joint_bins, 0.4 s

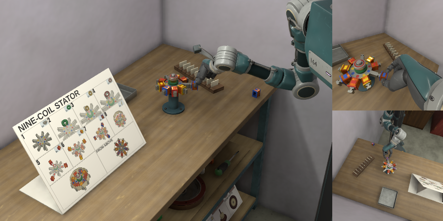R joints -20 12 22 131 -25 -98 100, 306 -443 925, 40 -22 -89, -41 -91 4, 10, tips 18 29 124, 15 62 126, 7 45 63, -10 43 55, -22 42 50. Torso joints 784. Base. Camera 895 1049 1858, -25 -80 -55, -95 30 -1

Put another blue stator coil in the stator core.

133 130 127 123 128 127 127 0 128 128 128 128 128 128 128 128 128 128 128 128 128 128 128 128 128 128 128
